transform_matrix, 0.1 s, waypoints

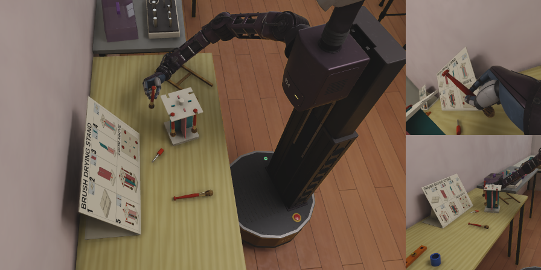R 522 -286 138, 23 96 -14, 97 -21 15, 2, tips 13 29 104, 13 49 105, 6 38 52, -9 36 47, -18 35 43. Base. Camera 699 575 1240, -23 -48 -84, -93 35 5
matrix: -0.113 0.965 0.235 0.522 0.167 -0.215 0.962 -0.286 0.979 0.148 -0.137 0.138; gripper: 0.002; thumb: 0.013 0.029 0.104; index: 0.013 0.049 0.105; middle: 0.006 0.038 0.052; ring: -0.009 0.036 0.047; little: -0.018 0.035 0.043
base: 0.000 0.000 0.000

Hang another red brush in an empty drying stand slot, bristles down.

matrix: -0.075 0.983 0.168 0.504 0.093 -0.161 0.983 -0.278 0.993 0.090 -0.080 0.133; gripper: 0.000; thumb: 0.014 0.039 0.100; index: 0.015 0.039 0.101; ring: -0.008 0.035 0.048; little: -0.018 0.034 0.043
